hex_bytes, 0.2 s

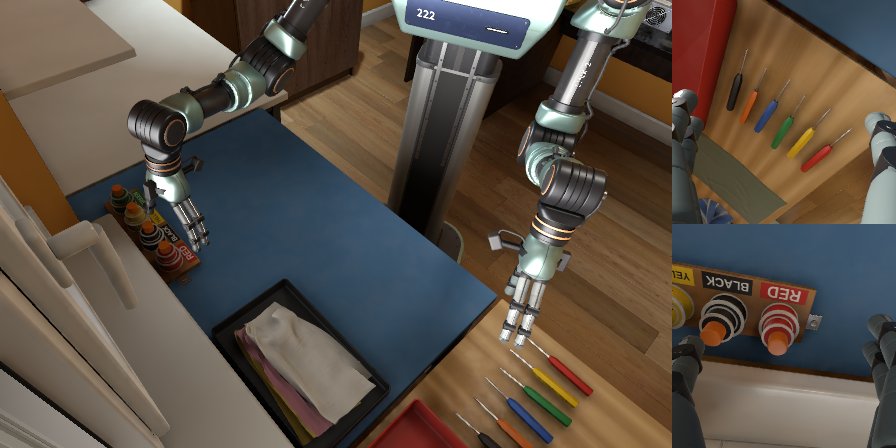R -288 723 578, -8 99 -10, 83 1 -56, 126, tips 0 -74 146, 12 73 147, -12 73 147. L 338 672 375, -15 92 -37, 33 40 85, 126, tips 0 75 145, 12 -74 147, -12 -74 147. Base. Camera 837, 4 77 63, 100 -5 0

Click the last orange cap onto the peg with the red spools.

9388537857F376B82900B8008008008008008008008008007FF8037FC800800800000800800800800800800800800800800800800
